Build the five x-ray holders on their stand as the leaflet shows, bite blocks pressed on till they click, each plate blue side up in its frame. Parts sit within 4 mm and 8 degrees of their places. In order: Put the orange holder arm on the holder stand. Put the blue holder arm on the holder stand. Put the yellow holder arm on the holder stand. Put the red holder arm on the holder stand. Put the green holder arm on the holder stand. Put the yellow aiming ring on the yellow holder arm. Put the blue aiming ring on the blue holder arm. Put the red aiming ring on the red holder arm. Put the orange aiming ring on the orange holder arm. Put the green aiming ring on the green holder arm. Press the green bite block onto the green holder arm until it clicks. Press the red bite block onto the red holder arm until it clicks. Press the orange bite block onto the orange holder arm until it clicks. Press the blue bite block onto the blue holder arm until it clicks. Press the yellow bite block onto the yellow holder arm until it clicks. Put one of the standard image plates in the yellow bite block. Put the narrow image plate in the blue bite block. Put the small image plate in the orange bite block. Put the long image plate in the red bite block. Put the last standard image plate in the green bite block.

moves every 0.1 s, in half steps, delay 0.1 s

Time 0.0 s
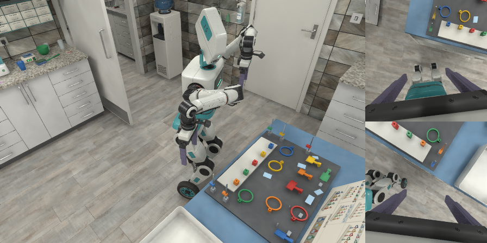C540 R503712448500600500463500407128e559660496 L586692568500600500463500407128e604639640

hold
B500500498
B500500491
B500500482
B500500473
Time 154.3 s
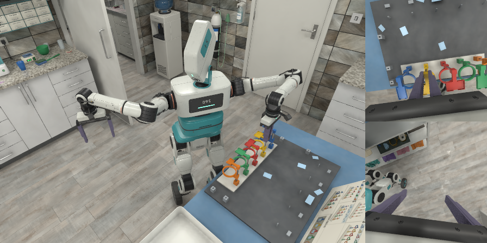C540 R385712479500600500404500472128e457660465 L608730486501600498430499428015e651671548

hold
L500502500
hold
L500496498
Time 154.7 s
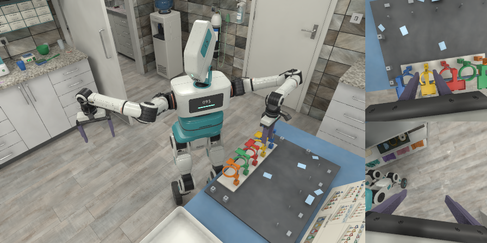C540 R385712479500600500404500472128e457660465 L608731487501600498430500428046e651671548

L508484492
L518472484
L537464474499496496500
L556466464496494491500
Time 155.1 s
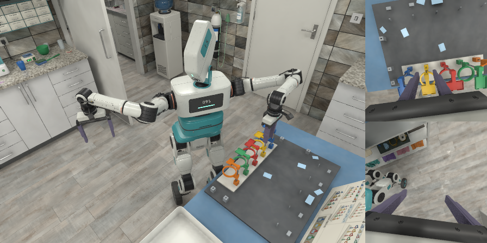C540 R385712479500600500404500472128e457660465 L611726484502600498430500428046e650670547

L573496462493492488500e499496504
L584534467489490485500
L594562469486486480500
L598580470485484476500
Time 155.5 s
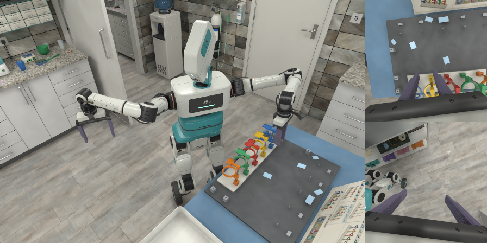C540 R385712479500600500404500472128e457660465 L627728476511599493436502423046e652672549

L600586471483482475500
L598584470481484477500
L589578474482486481500
L577568478485488484500
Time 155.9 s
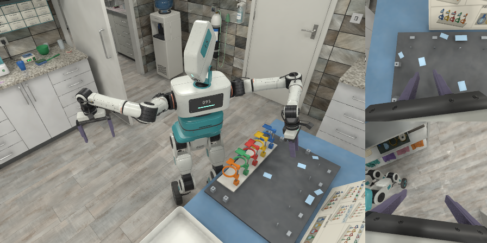C540 R385712479500600500404500472128e457660465 L649746470529594484446502416046e654681552

L555548485490492489500
L531530489493498494500e501506502
L515514496
hold
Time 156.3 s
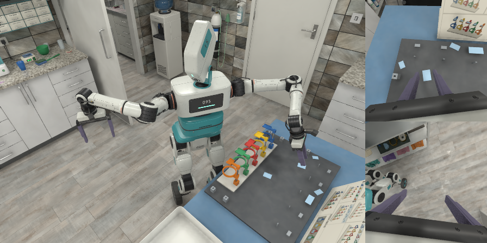C540 R385712479500600500404500472128e457660465 L659756467536591480450500413046e655683552

hold
hold
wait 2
L498502500
hold
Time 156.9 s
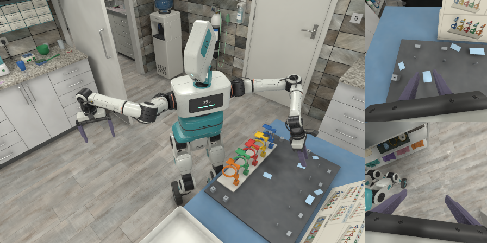C540 R385712479500600500404500472128e457660465 L660756467536591479450500413046e655683552

hold
hold
L500518498499498498500
L501534496
L500536498
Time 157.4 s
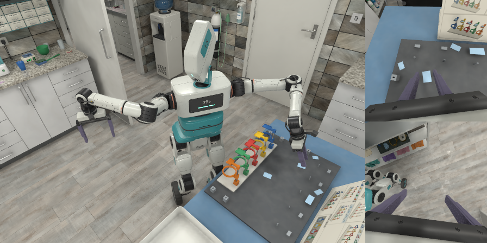C540 R385712479500600500404500472128e457660465 L659759467537590479451500413046e655684551

L502528500
L500516500
hold
hold
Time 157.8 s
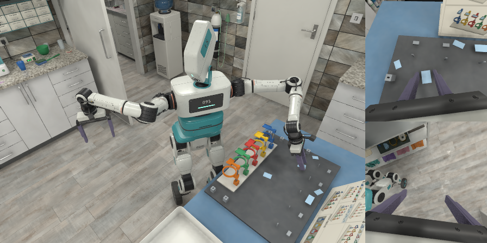C540 R385712479500600500404500472128e457660465 L660763466537590479451500413046e655685551

L500500500500500500460
L500500500500500500460
L500500500500500500460
hold
L500500500500500500460
L500500500500500500490
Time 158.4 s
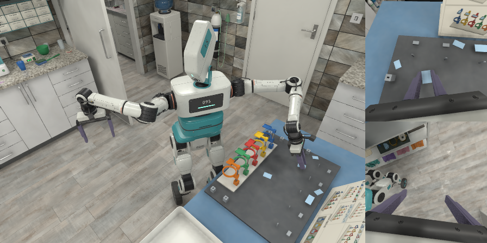C540 R385712479500600500404500472128e457660465 L659763466537590479451500413030e655685551

L500498500500500500490
L500486500500500500490
L500468500
L493440504500498500500
L484418506500492500500
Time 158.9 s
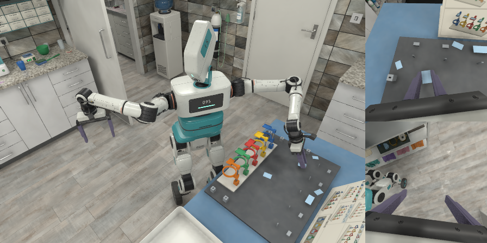C540 R385712479500600500404500472128e457660465 L659758466537590479451500413030e655683552

L472410514501476502500e490462489
L459412523503462505500
L445420532503452505500
L431432537503446505500
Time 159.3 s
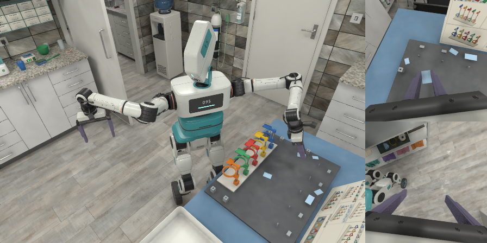C540 R385712479500600500404500472128e457660465 L652739470539591487470499405030e652675548

L420446542503442505500
L411456544505440505500e471456458
L406464547505440505500e464446460
L404468547505440505500e458436469
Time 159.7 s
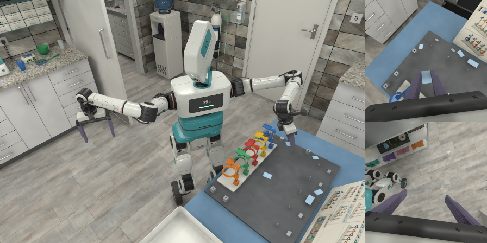C540 R385712479500600500404500472128e457660465 L634727480537593505513500401030e646665540

L404472549507440506500e457440475
L404472547506442508500e462456476
L409472544505448505500e471468483
L416476539505454505500e475476486
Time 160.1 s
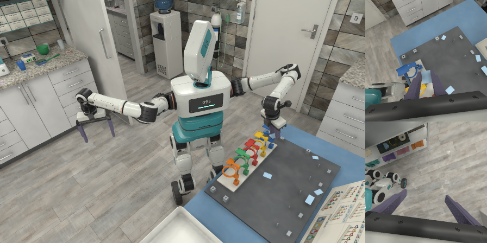C540 R385712479500600500404500472128e457660465 L616722489529593521549504413030e639656536

L433492531505466505500e482486488
L454510520503476503500e490496489
L475522510501486502500e498502491
L491526504501494502500
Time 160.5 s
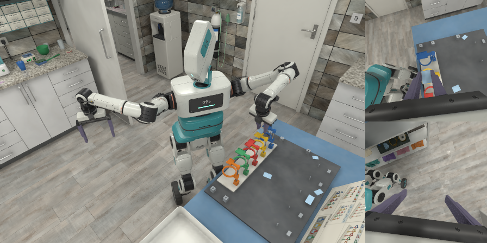C540 R385712479500600500404500472128e457660465 L601720496520593530571508430030e635653533

L498518501
hold
hold
hold
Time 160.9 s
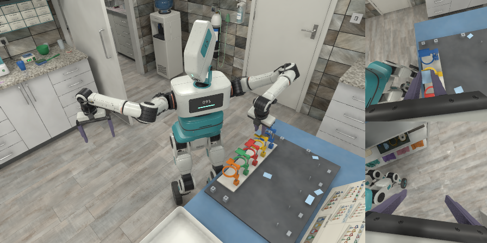C540 R385712479500600500404500472128e457660465 L600723496519593531572509431030e636654533

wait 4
L502504500
L504510501498500500500
L502510500
L500508500
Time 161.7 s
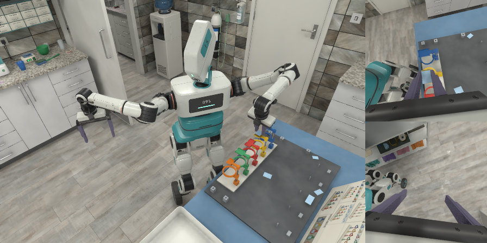C540 R385712479500600500404500472128e457660465 L601724496519593530572508431030e636654533

hold
L501502502
L501502502508502494500
L502502500511502488500
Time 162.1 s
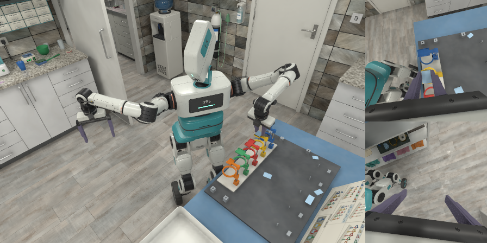C540 R385712479500600500404500472128e457660465 L601725496519593531572508431030e636654532

L500502498509502490500
L500500498499500494500
L500502498490500491500
L500502500485500486500
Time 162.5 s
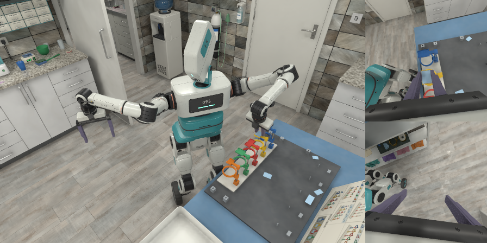C540 R385712479500600500404500472128e457660465 L601726496526590534572505430030e633653529

L500500500490500489500
hold
L500502500
hold
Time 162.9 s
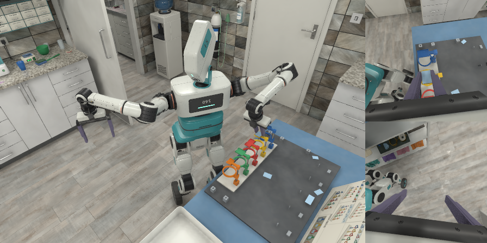C540 R385712479500600500404500472128e457660465 L601726496532590528572497430030e632652529

L500500500500500500510
L500498500500500500506
hold
L500500500
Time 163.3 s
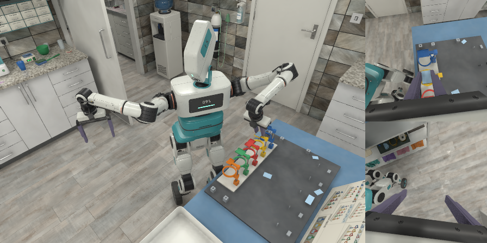C540 R385712479500600500404500472128e457660465 L601726496532590529572497430040e632652529

hold
hold
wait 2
L500500498
L503500497
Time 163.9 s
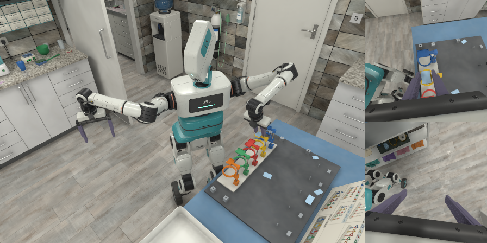C540 R385712479500600500404500472128e457660465 L601726496532590529572497430036e632652529

hold
hold
L498500501
hold
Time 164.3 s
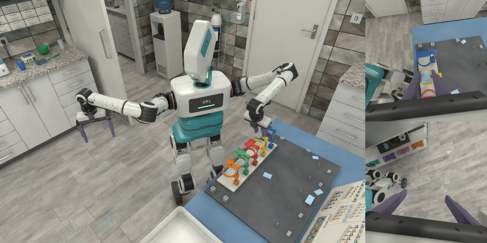C540 R385712479500600500404500472128e457660465 L601726496532590529572497430036e632652529

hold
hold
L500482500500500500518
L503462497500502500500
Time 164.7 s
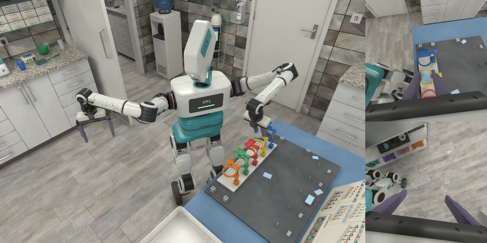C540 R385712479500600500404500472128e457660465 L601724496532590529572497430036e632652530

L513452487500508500500e493482513
L527454472500518500500e487476513
L547480452500532498500e490486506
L564512433500546498500e503508495
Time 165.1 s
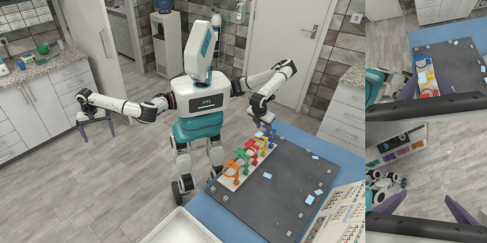C540 R385712479500600500404500472128e457660465 L607716490535591524561497421054e630648532

L578538418500558498500e519530490
L584552409500570500500e529540493
L584558407500578500500e535548498
L582558407500580498500e542554506
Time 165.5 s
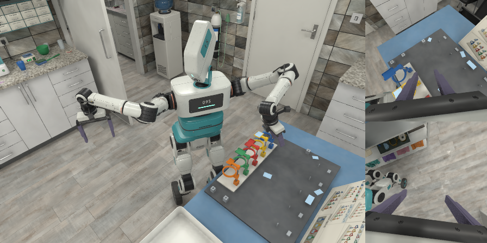C540 R385712479500600500404500472128e457660465 L622724473542590508523498403054e634653530

L581558404500582498500e540554512
L579558404500584500500e537550517
L576558405500582500500
L576558407498580500500
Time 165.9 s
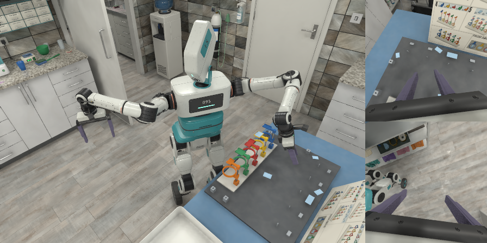C540 R385712479500600500404500472128e457660465 L642738450538591481456500410054e643667532

L576558407498578500500
L573558411500574500500
L567552418500564500500
L559546428498552500500
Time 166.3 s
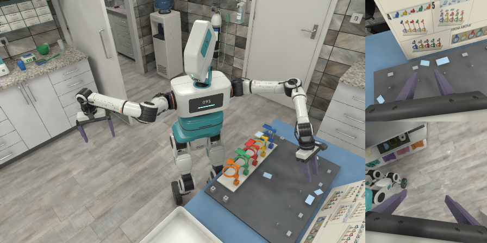C540 R385712479500600500404500472128e457660465 L658750431522591465416500446054e645679529

L541532448496534499500
L524520469498520500500
L512510486
L503504495498502500500
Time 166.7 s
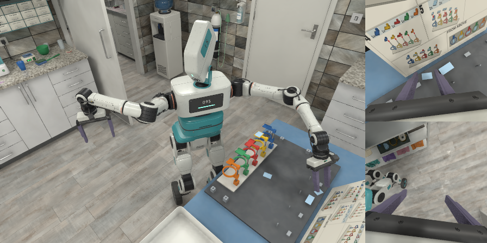C540 R385712479500600500404500472128e457660465 L664755424516591462407500462054e643685523

hold
hold
L500510500
L498520500
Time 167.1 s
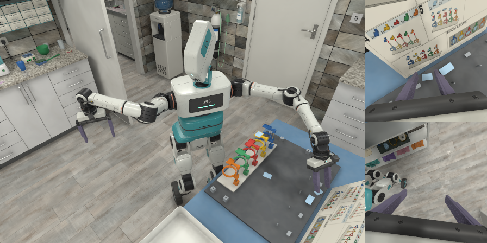C540 R385712479500600500404500472128e457660465 L664756423516591461407500462054e643685524

L498530500
L498532500
L500526500498498500500
L500518500
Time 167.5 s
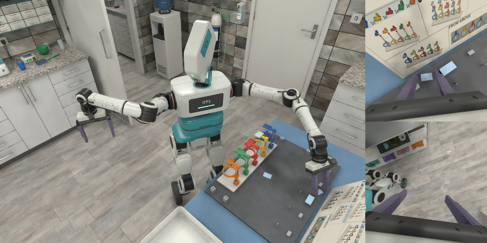C540 R385712479500600500404500472128e457660465 L664762423516590461408500462054e644688523

L500508500500500500500
L500502500
hold
hold
L500502500500500500460
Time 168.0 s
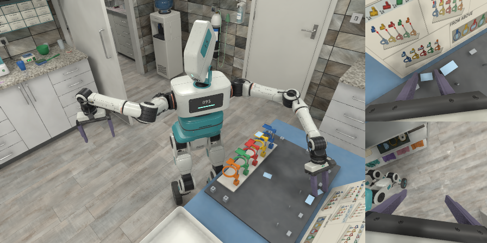C540 R385712479500600500404500472128e457660465 L664763423516590460408500462054e644688523

L500502500500500500460
L500502500500500500460
hold
L500502500500500500461
hold
L500492500
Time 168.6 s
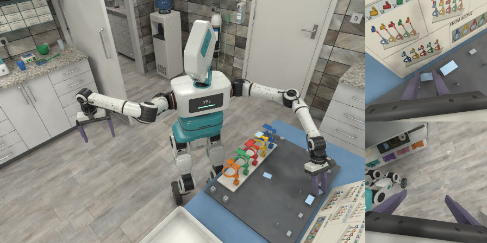C540 R385712479500600500404500472128e457660465 L664763423516590460408500462039e644688523

L500476500
L497450505500496500500e502470511
L492424517500488502500e504454517
L484412533500476502500
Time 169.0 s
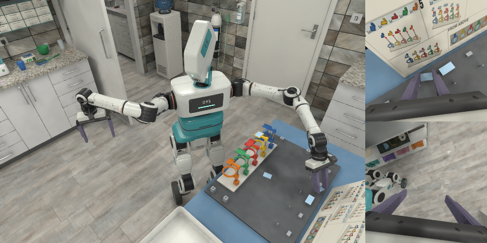C540 R385712479500600500404500472128e457660465 L663753425518590460409499458039e644682526

L475418554501460504500
L467432570501450504500
L459448583501444504500
L455464592503440505500
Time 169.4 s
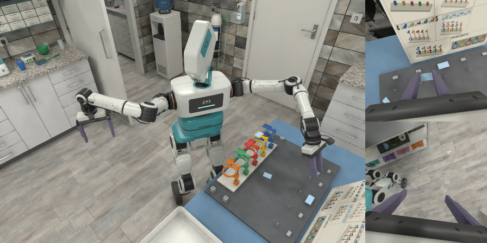C540 R385712479500600500404500472128e457660465 L656738439528590468429496429039e647672536

L452470597502438507500
L451474599502436507500e498468526
L449474599504434507500
L447474600506432508500
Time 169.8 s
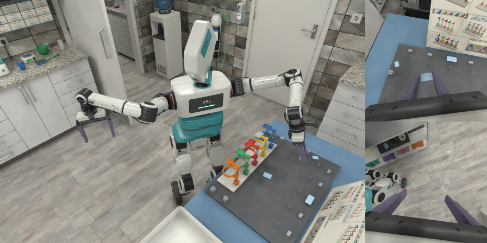C540 R385712479500600500404500472128e457660465 L645731461535592483470494405039e647666542

L447474600506432508500
L447474600506432508500
L445474600506434510500e496478517
L443474599506436510500e496478524
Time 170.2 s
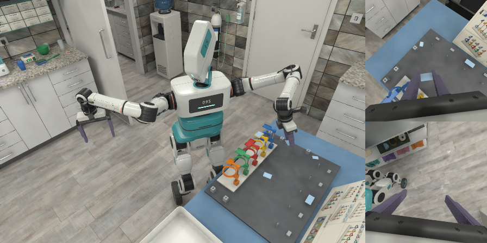C540 R385712479500600500404500472128e457660465 L635726480534594501514496401039e647663545

L441472599506438508500
L442474595508442508500
L445474592508448508500
L454484579507458506500
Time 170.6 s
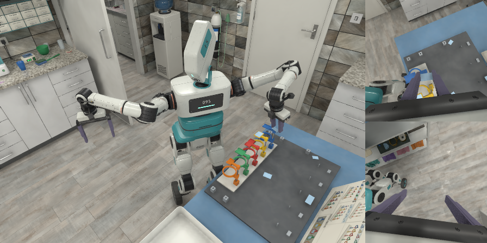C540 R385712479500600500404500472128e457660465 L621720503523595519559502419039e647659553

L465500559505468505500e505500524
L477514536505480505500
L488524516503490503500
L495524505
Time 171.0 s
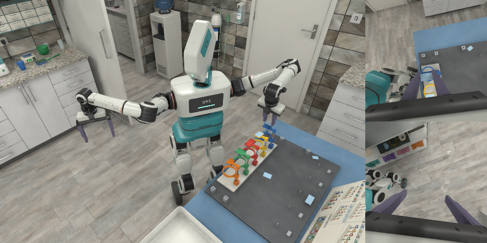C540 R385712479500600500404500472128e457660465 L616722512517595525571506430039e648660556

hold
hold
hold
L502504500498498501500
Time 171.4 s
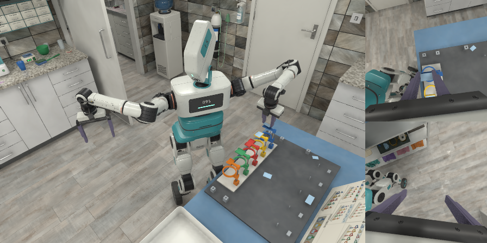C540 R385712479500600500404500472128e457660465 L616723512517595525571506430039e648661556

L502510500
L502510500
L502508500
hold
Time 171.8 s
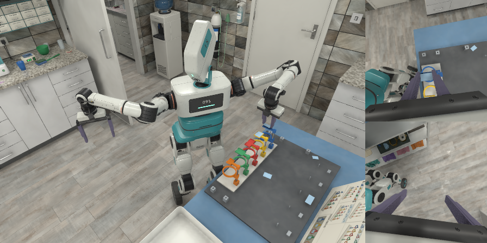C540 R385712479500600500404500472128e457660465 L616725512516596525572506431039e649662557

hold
L500500500511500490500
L500502500521500480500
L500502498514502483500
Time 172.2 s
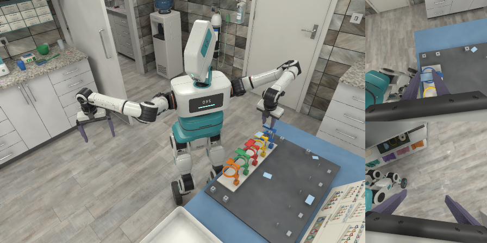C540 R385712479500600500404500472128e457660465 L616725512523592532573506431039e646659550

L500500498502502492500
L502502500494500492500
L500502500488500489500
L498502500492500492500
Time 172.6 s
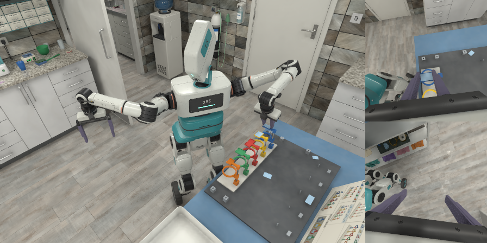C540 R385712479500600500404500472128e457660465 L616726512530591529572498431039e645657549

hold
hold
L502500499500500500510
L500500500500500500506
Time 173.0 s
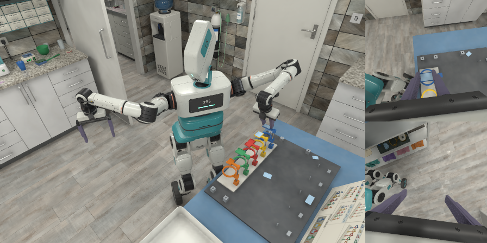C540 R385712479500600500404500472128e457660465 L616726512531591528572497431039e645657549

L500500500
hold
hold
hold
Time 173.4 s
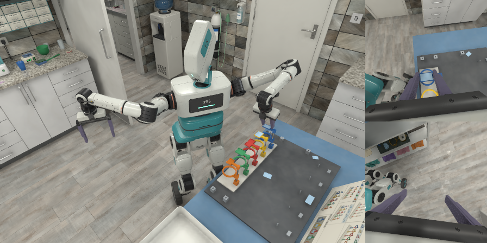C540 R385712479500600500404500472128e457660465 L616726512531591528572497431045e645657549

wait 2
L500484500e496490507
L505468497e493486511
L518464492500504500500
L539472485500510500500
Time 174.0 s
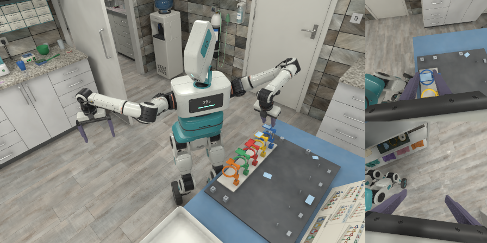C540 R385712479500600500404500472128e457660465 L618721511531591528571497430045e644655551

L564500472502520500500
L585530463502530500500
L601546459500540498500e526542519
L608552454500548498500e525542525
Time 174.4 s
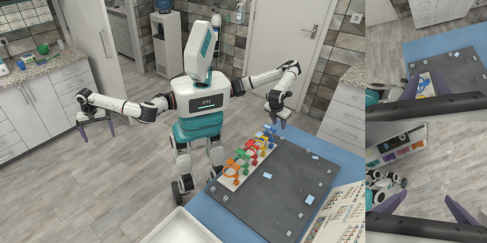C540 R385712479500600500404500472128e457660465 L636725504536591522555498417045e649663554

L608554452500552498500e524546528
L607554450500554500500e522548530
L607554450500556500500e522556530
L607554450500554498500e521562526
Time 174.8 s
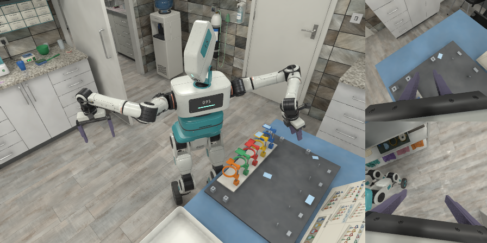C540 R385712479500600500404500472128e457660465 L656735494541591509524499403045e653670559

L606554452500550498500e516556520
L600554452500546500500e511548515
L582554460498538500500
L558552471499528498500
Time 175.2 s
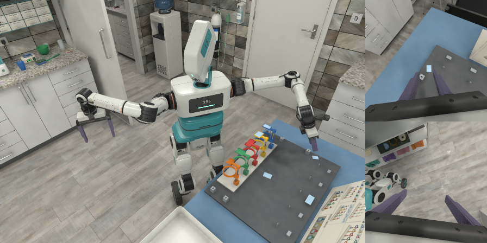C540 R385712479500600500404500472128e457660465 L680748484541591494486500401045e656683562

L533542483499518498500
L510534492
L500520498498502500500
hold
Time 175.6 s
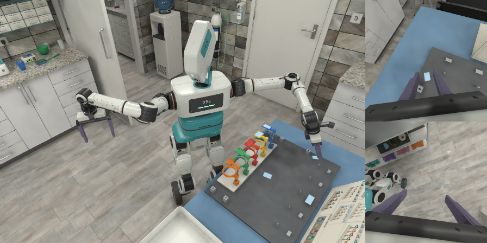C540 R385712479500600500404500472128e457660465 L684756481541591491478500403045e656685562

hold
hold
L500508498500500500491
L500520498
L502528500
